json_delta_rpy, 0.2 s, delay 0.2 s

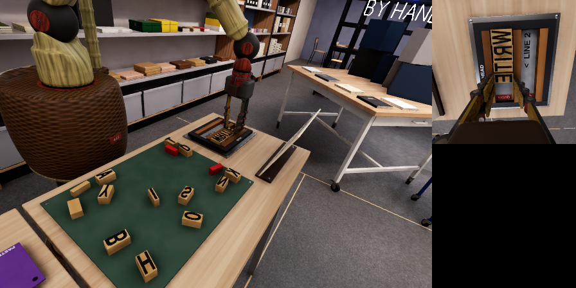R 613 161 43, 0 0 -100, -96 28 0, 41. Base. Camera 745 -567 411, -21 82 -53, 94 32 12

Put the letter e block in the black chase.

{"arm": {"position": {"x": 0.0, "y": 0.1, "z": 0.5}, "grip": 0.39}}
